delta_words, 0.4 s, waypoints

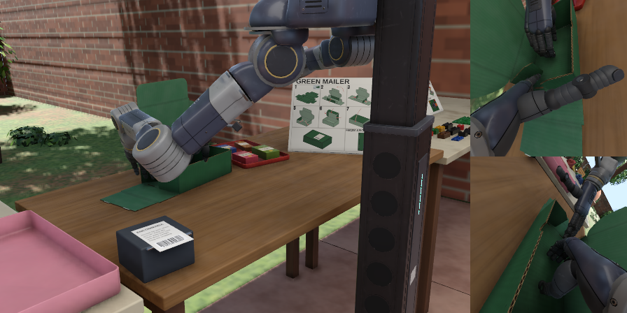R -146 458 1409, -15 98 11, -68 -2 -73, 55, tips 12 13 123, 20 85 125, 4 81 125, -12 82 122, -27 84 109. L -266 449 1237, -1 99 -17, -9 -17 -98, 96, tips 123 -4 33, 28 -144 97, 4 -151 104, -17 -142 101, -38 -122 87. Base. Camera 1255, -1 28 96, 100 3 0

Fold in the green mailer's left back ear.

R right 4 down 18 away 1 ccw 1 close 1t503500501i501499500m500500500r500500500l500500500 L right 32 up 2 away 36 tipnear 2 ccw 14t500500500i499503503m501495494r500500500l500500500 B500500500
